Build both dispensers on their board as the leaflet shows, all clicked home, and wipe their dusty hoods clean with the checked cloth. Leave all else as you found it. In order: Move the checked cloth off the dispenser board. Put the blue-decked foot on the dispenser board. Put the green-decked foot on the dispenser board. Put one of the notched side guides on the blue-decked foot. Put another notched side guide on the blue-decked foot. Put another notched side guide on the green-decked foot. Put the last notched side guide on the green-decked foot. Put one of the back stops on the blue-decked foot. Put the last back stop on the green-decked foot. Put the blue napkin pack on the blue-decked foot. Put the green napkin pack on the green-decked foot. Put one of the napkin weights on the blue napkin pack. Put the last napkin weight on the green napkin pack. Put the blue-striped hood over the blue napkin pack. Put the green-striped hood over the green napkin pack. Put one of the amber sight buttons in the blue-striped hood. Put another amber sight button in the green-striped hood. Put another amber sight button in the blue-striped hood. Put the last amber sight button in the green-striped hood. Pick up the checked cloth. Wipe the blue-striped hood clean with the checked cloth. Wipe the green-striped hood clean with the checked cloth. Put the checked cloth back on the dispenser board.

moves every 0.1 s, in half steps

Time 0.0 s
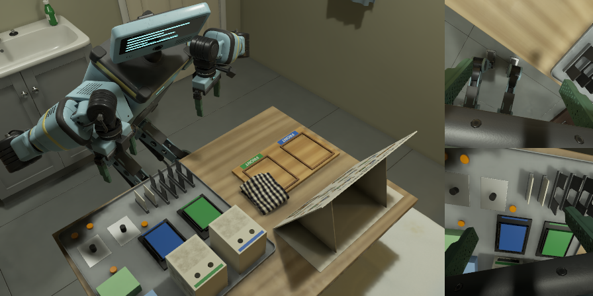C544 R424702444500600500545500589110e355682444 L485703516500600500454501411110e512682580

hold
R500494500 L500494500
R498482501e493474506 L498482501e496482501
R498466501e489452512 L498466501e495464504
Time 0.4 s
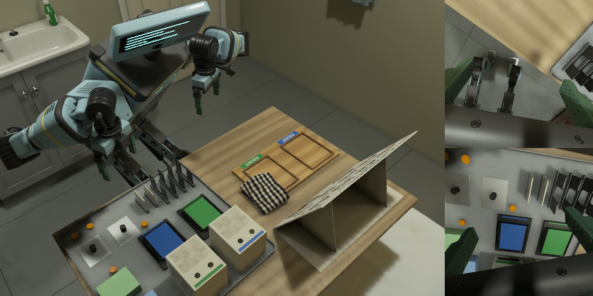C544 R424699444500600500545500589110e355680444 L485700516500600500454501411110e512681580

R498454501499500498500e488436516 L499454502499500498500e491454505
R500450500e490434517 L501448502e490454503
R500454500e493440512 L500454500e492456502
R500454500e495440512 L499454498e492456502
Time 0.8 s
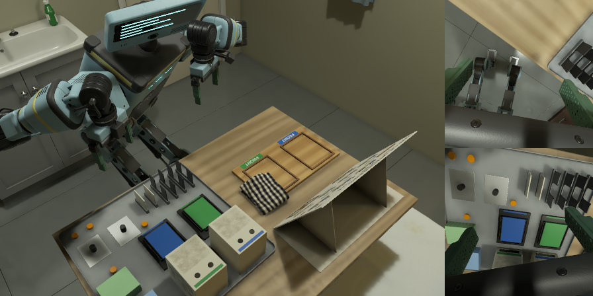C544 R423689445501600500545500589110e353666447 L485690516501600500454501411110e510671580

R500458500e496446509 L502458499e495458504
R500458500e496448509 L500460500e495458504
R500460500e496448509 L500462500e495460504
R502462499e496446509 L500462500e494462502
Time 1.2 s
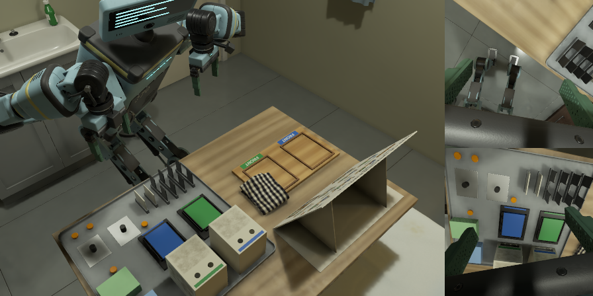C544 R423679445500600500545500589110e352655450 L485681516501600500454501411110e508662581

R502468499e496450507 L502468499e497464503
R502482499e497464503 L502482499501500502500e501476504
R500496500501500502500e500484500 L502498499
hold
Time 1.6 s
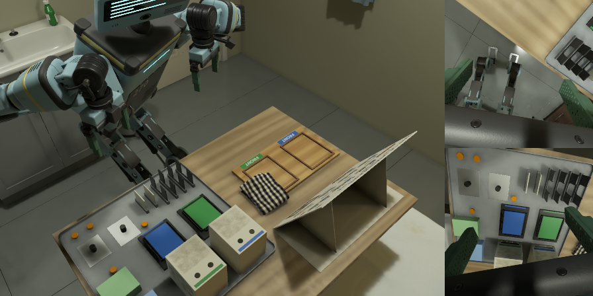C544 R424677445499600500545500589110e351647450 L485678516500600501454501411110e508656581

hold
hold
R500498500
L500498500 B501501500
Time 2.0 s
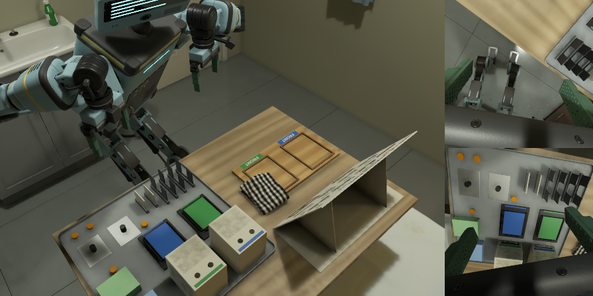C544 R424676445500600500545500589110e351647450 L485678516500600501454501411110e508657581

B502504499
B504508497
B507513496
B510518495
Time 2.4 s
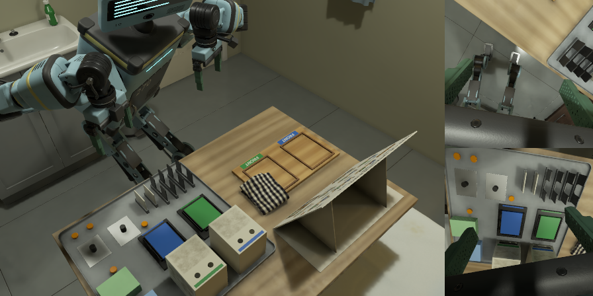C544 R425676446500600500546500589110e353647453 L487678517501600501453501412110e511657583

B512522494
B514525493
B515528492
B517531491
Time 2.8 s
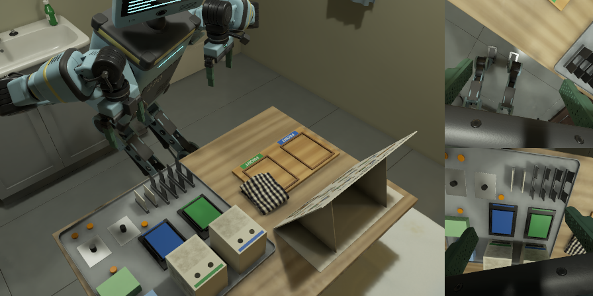C544 R434676453500600500548500588110e361647460 L497678523500600501451501413110e521657587

B518533490
B520535490
B521537489
B521538489
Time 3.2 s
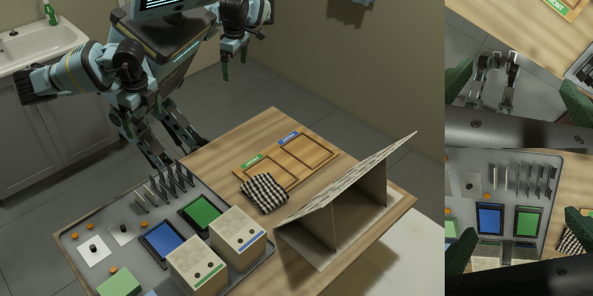C544 R443676461500600500550500586110e371647471 L509678529500600501449501414110e535657593

B521538489
B520538489
B520537489
B520536490
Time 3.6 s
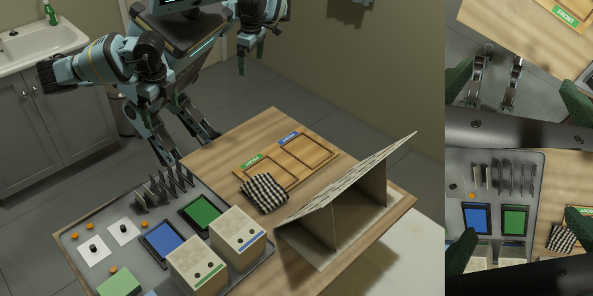C544 R455676470500600500553500585110e383647482 L522678536500600501446501416110e551657598

B519534490
L499500498 B518532491
B516529492
B514526493
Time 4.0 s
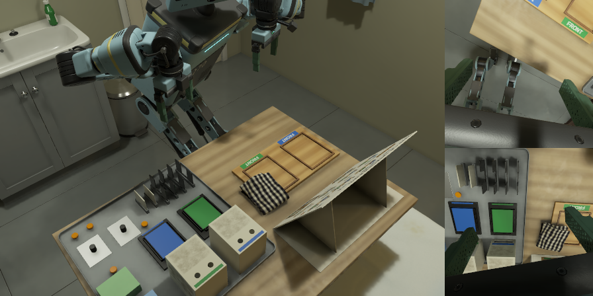C544 R466676478500600500556500583110e394647491 L536678542500600501444501417110e565657603

B512522493
B510518494
B508514496
B505510497
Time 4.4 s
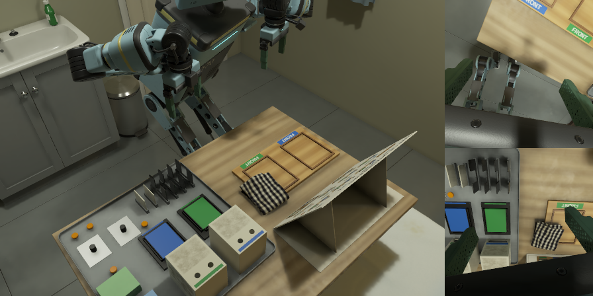C544 R472676482500600500557500582110e400647497 L542678544500600500442501418110e573657605

B503505499
hold
hold
hold
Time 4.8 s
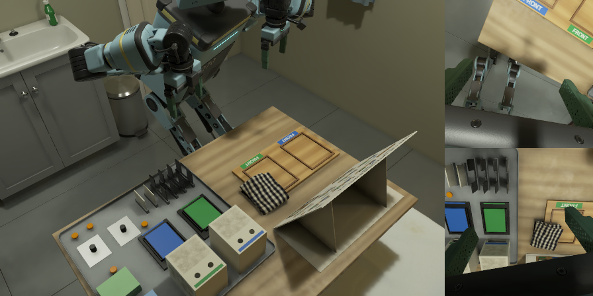C544 R472676482500600500557500582110e401647498 L542678544500600501442501418110e574657606

hold
hold
hold
R501502496499500498500
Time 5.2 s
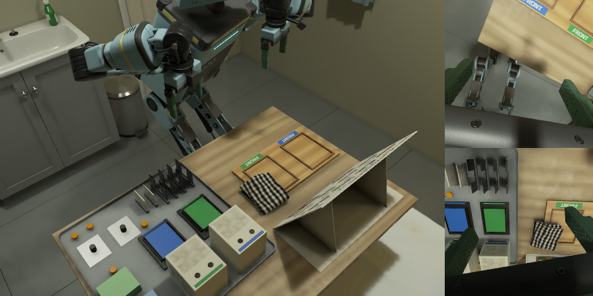C544 R472676482500600500557500582110e401647498 L542678544500600501442501418110e574657606

R504506491499500496500
R508510483496502493500
R512514478495502489500e495512497
R515518471494502487500e493514498
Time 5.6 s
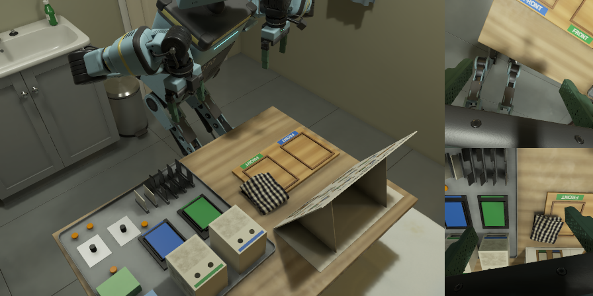C544 R474679478506600498558498582110e400649497 L543678544500600500442501418110e574657606

R517520464492500486500e492522494
R522524459491500482500e493530491
R528526453488500480500e493534490
R531530448485500477500e493538490
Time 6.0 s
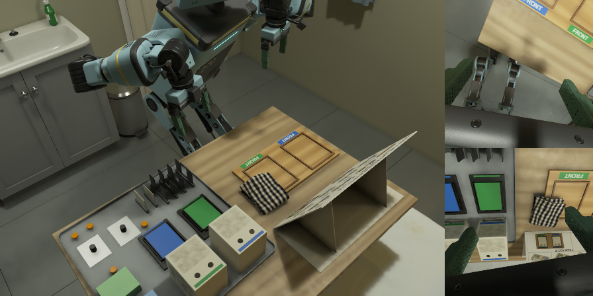C544 R478683470517598492558497582110e399655495 L543678544500600501442501418110e574657606

R536530442483500476500e494544487
R541530440482498474500e498546486
R547532437478496475500e500548485
R555532437476492474500
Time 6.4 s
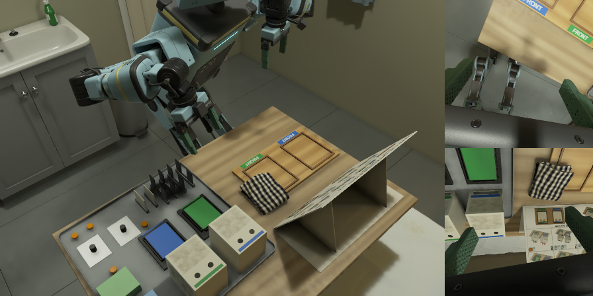C544 R488691456538590478555498584110e398664492 L542678544500600500442501418110e574657606

R564530438473490472500
R571526442471488471500e515560479
R581522448467486470500e521560478
R592514459463482471500
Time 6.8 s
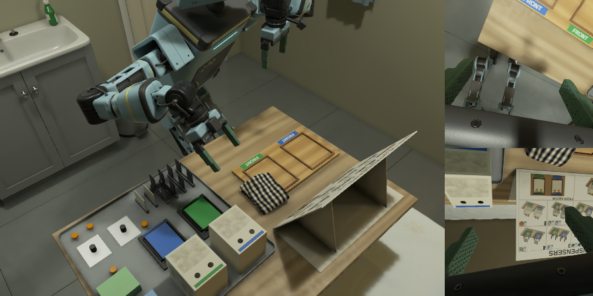C544 R504696444558573465547505588110e402677488 L542678544500600500442501418110e574656606

R600510472459478472500e533554478
R613502487456472471500e540546478
R620490505454468469500e546546481
R625478523450466469500e555546480
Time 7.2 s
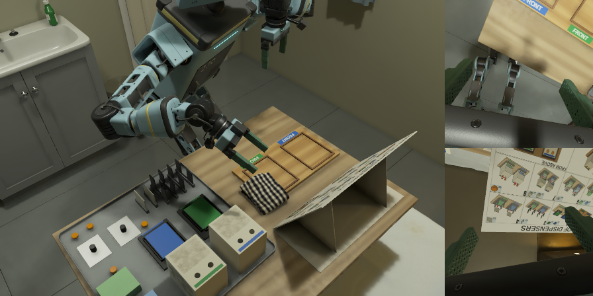C544 R525696442577550460532523592110e411689483 L542678544500600501442501418110e574656606

R623464538443464468500e557538482
R611442546437464468500e553526483
R595420548431466468500e550516486
R573406546426470467500e545510489
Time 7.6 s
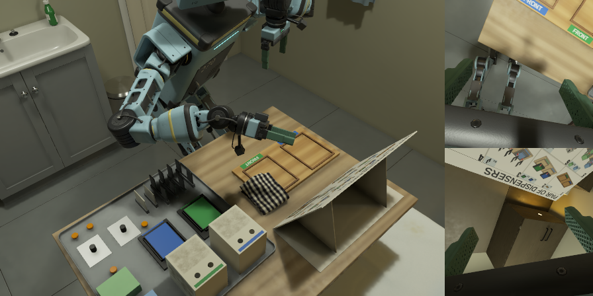C544 R549685451594513468519557580110e423695479 L543678544500600501442501418110e574657606

R552402545420472467500e537504492
R537408550418474469500e533502493
R527416559415474472500
R522430571414474476500
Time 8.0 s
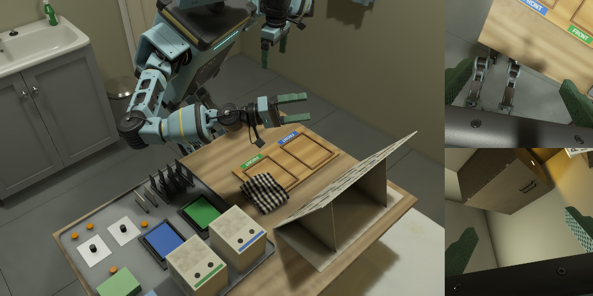C544 R558665462597478491524589539110e430695478 L543678544500600501442501418110e574657606

R519452580414474481500e529492494
R514472585413472485500e527490494
R510498587416470489500e530492496
R507518583415470493500e530490496
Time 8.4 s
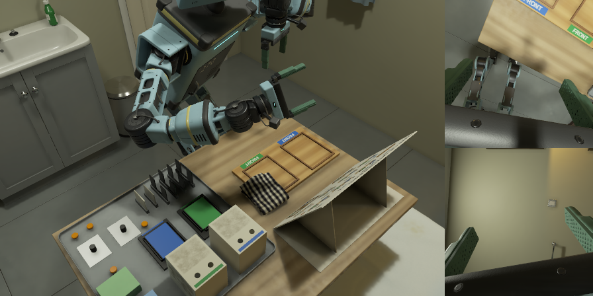C544 R561659482591474533534591479110e436693476 L542678544500600500442501418110e574657606

R503538578416470497500e530488496
R500556566418470503500e528484496
R496568553421468506500e526480497
R491578536424470511500e530484498
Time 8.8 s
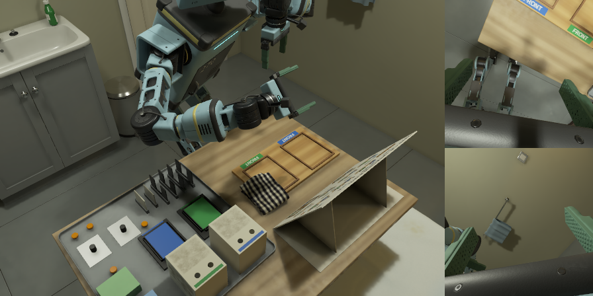C544 R561672495580504560543566438110e442690476 L543678544500600501442501418110e574657606

R487584520427472514500
R483588505428472518500
R478586490433474521500
R474580476436476524500
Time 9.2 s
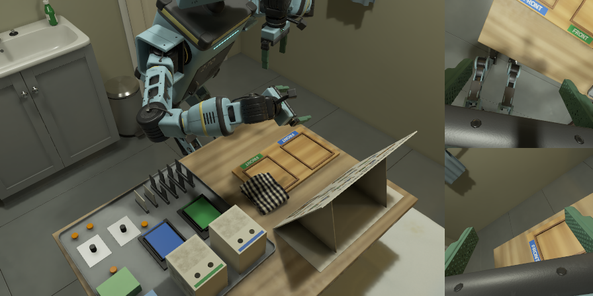C544 R556691495564545562551535421110e448686475 L543678544500600501442501418110e574656606

R469574463441478527500
R467564455446480528500e521482500
R462554448450482529500e519484501
R461544444452486530500e523486502
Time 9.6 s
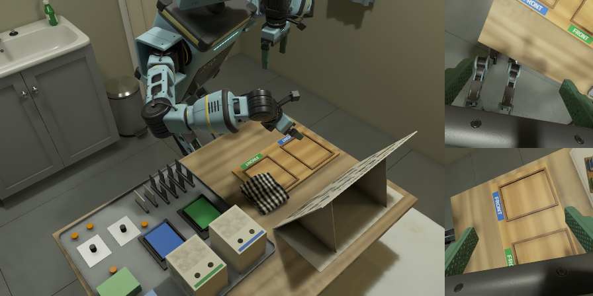C544 R549704485543578545558514420110e452682475 L543678544500600501442501418110e574657606

R461532443456488529500
R459526443463490529500
R460518447466492528500
R463508450470494527500
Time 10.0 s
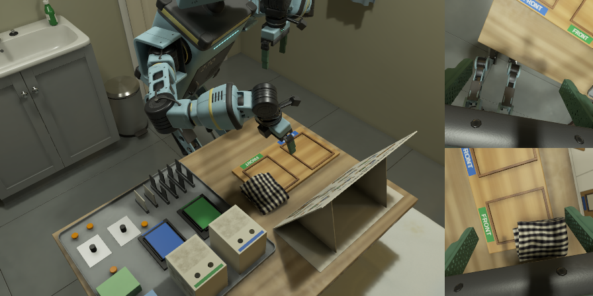C544 R541709473523594524562504422110e455678476 L543678544500600501442501418110e574656606

R464504454472496525500
R467500457475498522500e509492502
R471496465481498520500e513496502
R475496470484498517500
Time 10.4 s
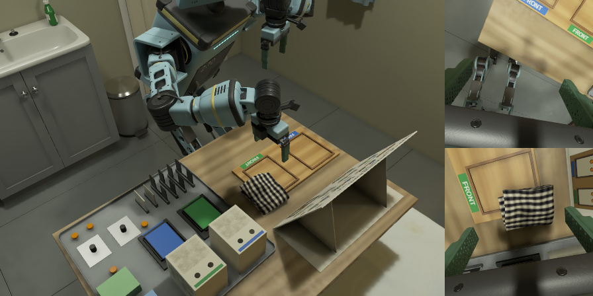C544 R534708464508599508563501423110e457676476 L542677544501600500442501418110e574657606

R479494477487500514500
R481498483491500511500
R488494487494500508500
R493498491495500505500
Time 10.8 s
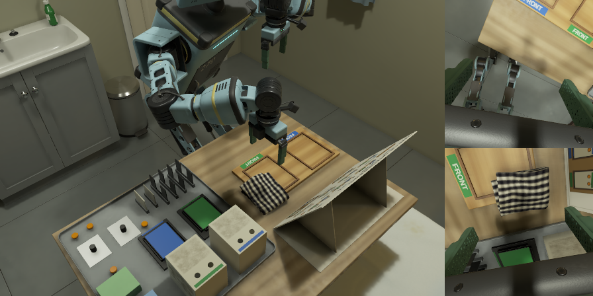C544 R530707461500600501563501423110e458674477 L542678544500600501442501418110e574656606

hold
hold
R501518502 L510506514490504501500e526502526
R502538501500500500493 L521514529478510504500e555500563
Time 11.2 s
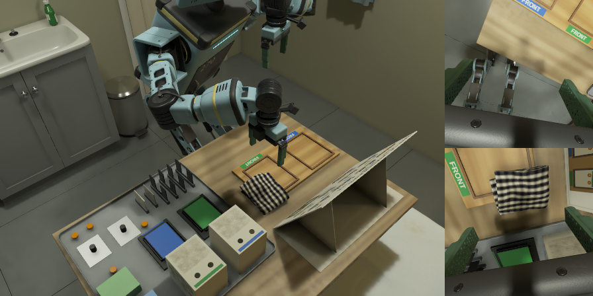C544 R530710460500600501563500423109e458675477 L544679546500600495441496420110e576656608

R503558503500500500500 L535524550465518508500e581508604
R505568503499500498493 L541528563457524510500e590536626
R502566501 L547534576450530514500
R502550501 L549536586445536520500
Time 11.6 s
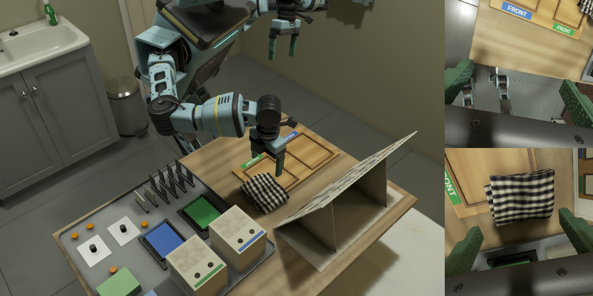C544 R531723461500600500563500423096e456680476 L552685560487593464428467439110e595665634

R502532501 L553538593446540522500
L551534592448540523500
L541528578458536520500
L526520555471526515500
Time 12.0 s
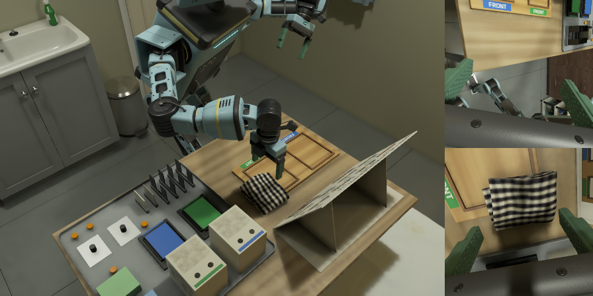C544 R531726461501600500563500423096e456682476 L562692578461572442424440476110e600691671

R499502498 L515512529484516509500
L507506510
hold
hold
hold
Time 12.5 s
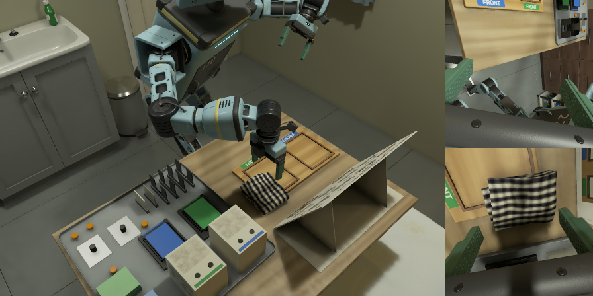C544 R531726461501600500563500423096e456682476 L563693580457568441425437483110e598695678

R499526498498498501500
R499554496
R497576497
R499576498
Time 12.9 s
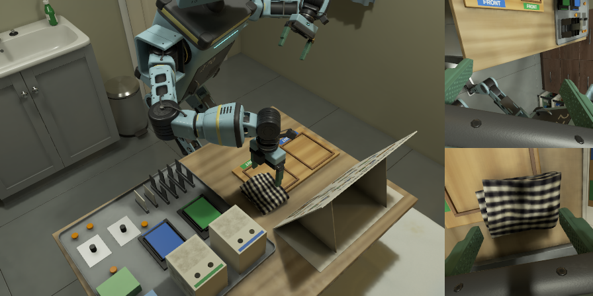C544 R531736461500600500564500423096e456686476 L563693580457568441425437482110e598695678

R500570500
R500554500
R500540500
R500526500
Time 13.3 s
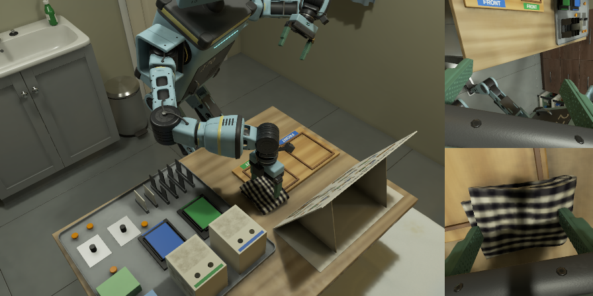C544 R531748461500600500564500423096e455691477 L563693580457568441425437482110e598695678

R500512500
R500506500
R500504500500500500490
hold
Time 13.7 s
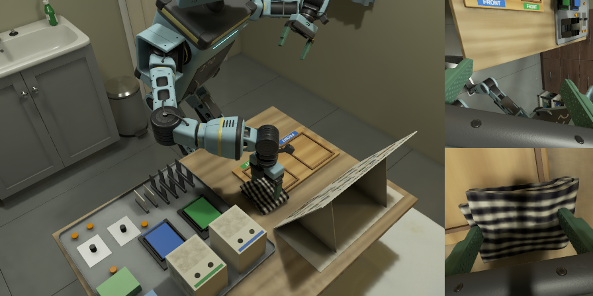C544 R531749461500600500564500423089e456691477 L563693581457568441425437482110e598695678

hold
R500504500498500501497
hold
hold
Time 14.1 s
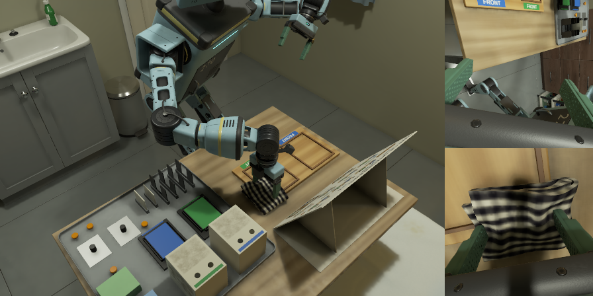C544 R531749461500600500564500423084e456691477 L563693581457568441425437482110e598695678

R499504498500500500490
hold
R500504500
hold
hold
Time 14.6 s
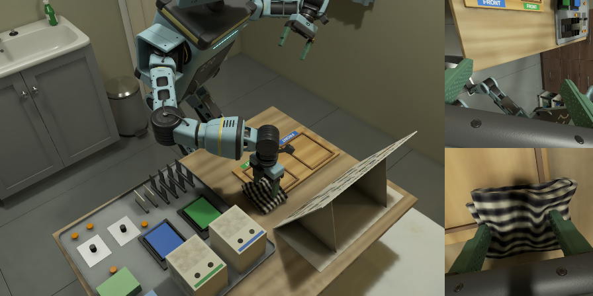C544 R531749461500600500564500423074e456691477 L563693581457568441425437482110e598695678

R500504500500500500490
hold
R500504500499500498497
hold
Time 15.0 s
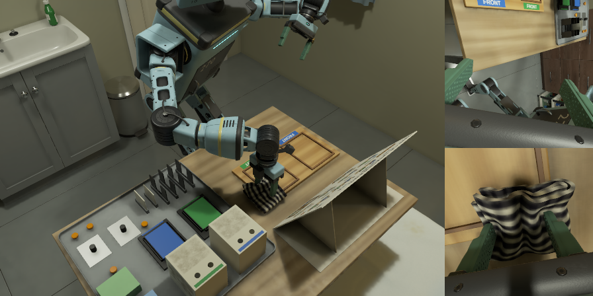C544 R531749461500600500564500423062e455691477 L563693581457568441425437482110e598695678

hold
hold
R500504500501500502490
hold
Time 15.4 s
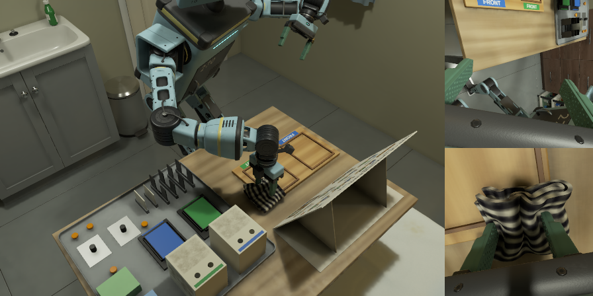C544 R531749461500600500564500423052e455691477 L563693581457568441425437482110e598695678

hold
hold
R500504500499500498490
hold
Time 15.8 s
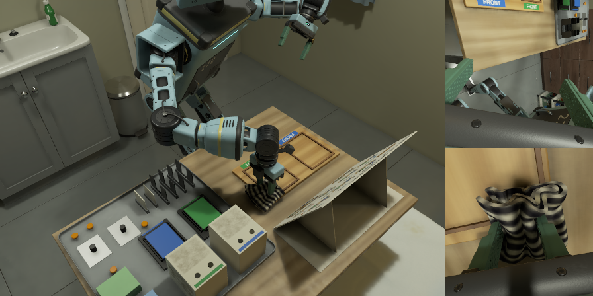C544 R531749461501600500564499423043e455691477 L563693581457568441425437482110e598695678

R499504498500500500497
hold
R500504500498500501490
hold
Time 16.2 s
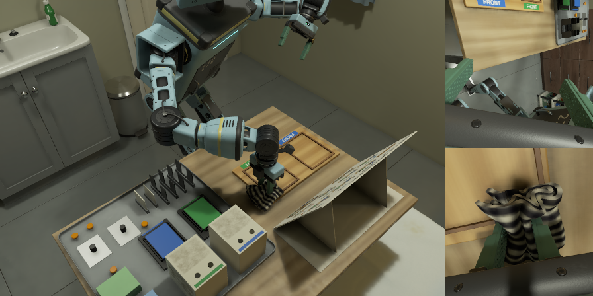C544 R531749461501600499564499423032e455691477 L563693581457568441425437482110e598695678

hold
hold
R500504500501500502490
R498504501501500502490
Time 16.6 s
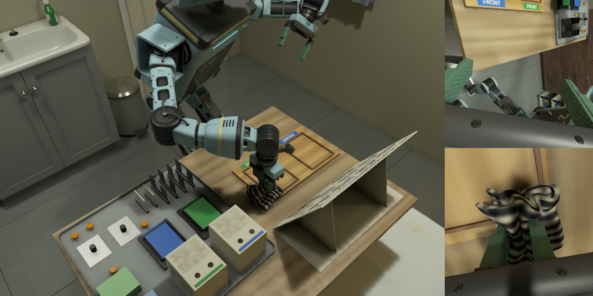C544 R531749461500600499564499423025e456691477 L563693581457568441425437482110e598695678

R500506500500500500494
R500506500
hold
hold
R500506500500500500490
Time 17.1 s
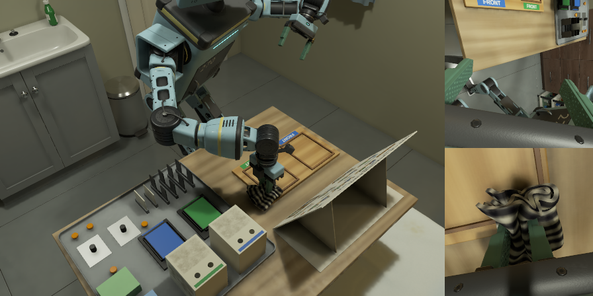C544 R531749460501600499564499423023e455691477 L563693581457568441425437482110e598695678

R498506501500500500490
R498506501501500502490
R500506500502500501490
R500506500502500499490
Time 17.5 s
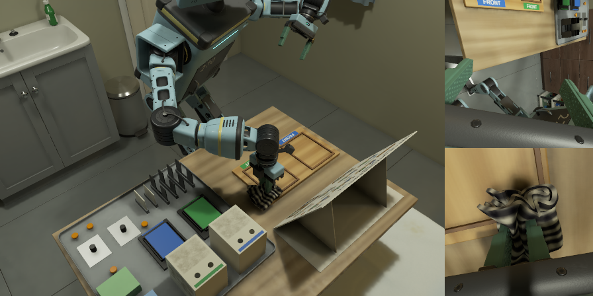C544 R531749460500600499564499423018e456691477 L563693581457568441425437482110e598695678

R500506500500498500491
R500506500500498500491
R501506502500500500491
hold
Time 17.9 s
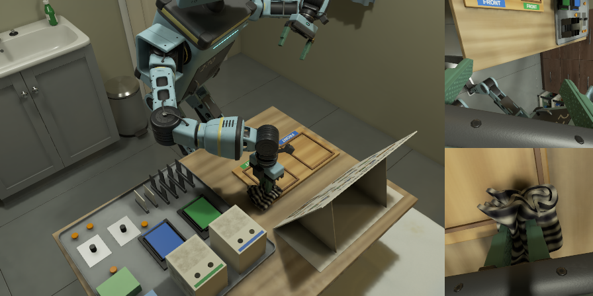C544 R531749460501600500564499423018e455691477 L563693581457568441425437482110e598695678

hold
hold
R498488499
R493468496501498502500
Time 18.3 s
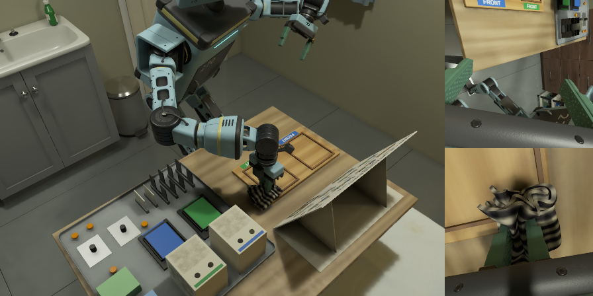C544 R531747460501600500564499423018e455691477 L563693580457568441425437482110e598695678

R482456487500494500500
R467458478500490500500
R451478466500486500500e462484496
R443502460500482500500e458492497
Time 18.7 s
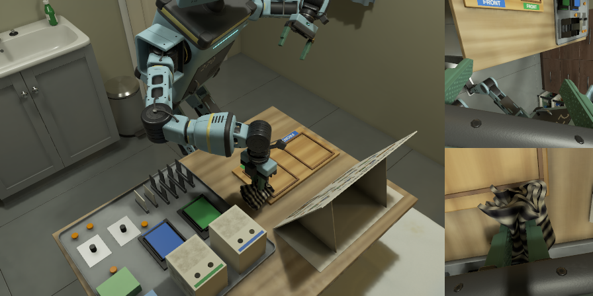C544 R523741455501600499570499429018e450688476 L563693581457568441425437482110e598695678

R455534467500486500500e466504499
R474556482500492500500
R490556493
R497544497
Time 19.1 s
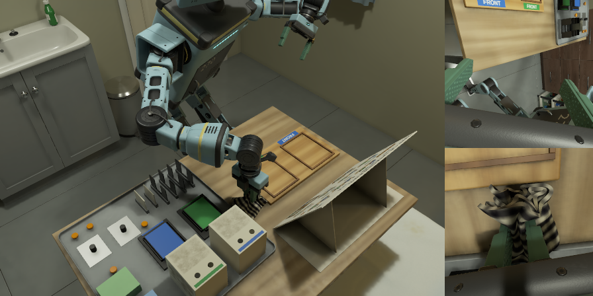C544 R518751451501600500574499432017e445690476 L563693580457568441425437482110e598695678

R499524498
R500508500500498500500
hold
L500500500
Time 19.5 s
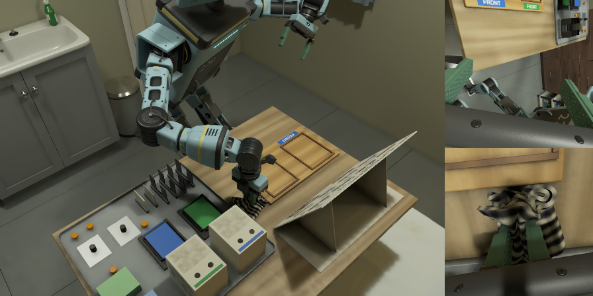C544 R518753451501600500574499433017e445691476 L563693581457568441425437482110e598695678

R500502500500500500540
R500502500500500500540
R500502500500500500540
R500502500500500500528
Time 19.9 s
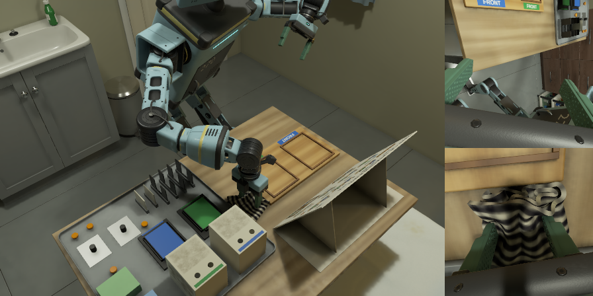C544 R518753451501600500574500433057e445691476 L563693581457568441425437482110e598695678

hold
hold
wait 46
R500480500
R498454499500502500500
